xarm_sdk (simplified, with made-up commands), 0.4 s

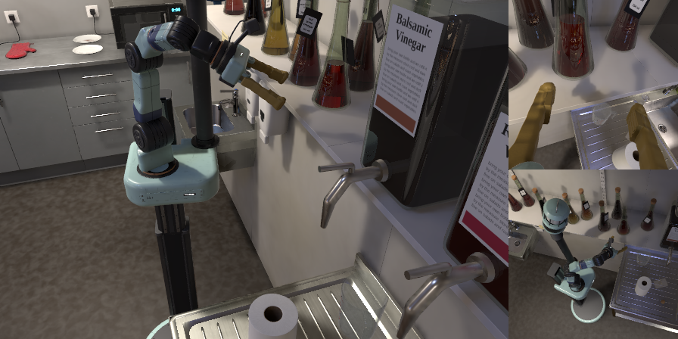R 260 298 1529, 17 85 -49, 96 -25 -11, 92. Camera 1060 128 1885, -81 12 -57, 14 99 1
arm.set_servo_cartesian([260.4, 298.4, 1529.1, -167.2, -59.6, 64.2])
arm.set_gripper_position(782)

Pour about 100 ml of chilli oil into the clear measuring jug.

arm.set_servo_cartesian([242.3, 342.9, 1546.0, -177.2, -69.0, 81.4])
